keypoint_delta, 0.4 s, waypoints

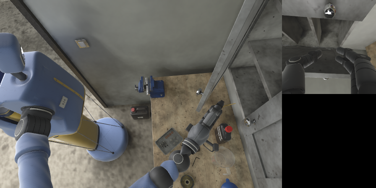R 225 677 253, 66 1 75, -1 100 -1, 43, tips 0 -33 176, 15 32 178, -15 32 178. Camera 1341, -12 89 45, 99 13 0

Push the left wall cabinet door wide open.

R495504542482492512483501514t500500500i500500500m500500500
